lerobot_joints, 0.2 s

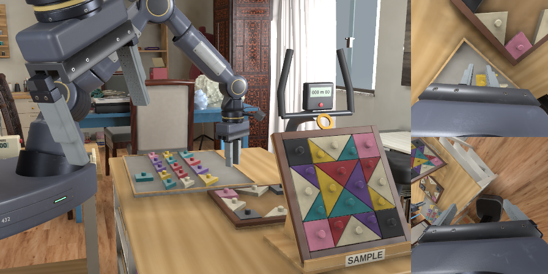R joints 6 43 9 42 -3 95 -3, 602 -236 1125, 0 39 -92, 4 -92 -39, 110. L joints 24 33 -29 89 3 46 -57, 381 538 880, 0 0 -100, -15 -99 0, 28. Torso joints 532. Base. Camera 919 -591 1197, -48 86 -19, 87 49 -1
{"right_j1.pos": 6.4, "right_j2.pos": 43.1, "right_j3.pos": 8.6, "right_j4.pos": 41.9, "right_j5.pos": -3.0, "right_j6.pos": 95.4, "right_j7.pos": -2.8, "right_grip.pos": 100, "left_j1.pos": 24.0, "left_j2.pos": 33.4, "left_j3.pos": -29.1, "left_j4.pos": 89.2, "left_j5.pos": 2.8, "left_j6.pos": 45.8, "left_j7.pos": -57.3, "left_grip.pos": 25, "t1.pos": 531.7, "forward.pos": 0.0, "left.pos": 0.0, "turn_left.pos": 0.0}

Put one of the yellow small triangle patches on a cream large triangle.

{"right_j1.pos": 6.4, "right_j2.pos": 43.1, "right_j3.pos": 8.6, "right_j4.pos": 41.9, "right_j5.pos": -3.1, "right_j6.pos": 95.4, "right_j7.pos": -2.7, "right_grip.pos": 100, "left_j1.pos": 30.7, "left_j2.pos": 30.2, "left_j3.pos": -28.5, "left_j4.pos": 91.9, "left_j5.pos": 3.1, "left_j6.pos": 44.5, "left_j7.pos": -64.4, "left_grip.pos": 25, "t1.pos": 531.7, "forward.pos": 0.1, "left.pos": -0.1, "turn_left.pos": 0.0}
